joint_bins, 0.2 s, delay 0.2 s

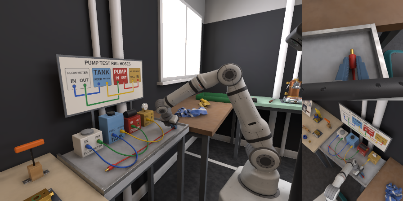R joints -24 19 106 -41 73 123, 531 55 17, 9 -64 -76, -99 -15 0, 15. Torso joints 229. Camera -46 781 391, 73 -66 -20, -67 -74 -2

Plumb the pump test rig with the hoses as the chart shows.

122 118 125 127 132 112 0 128
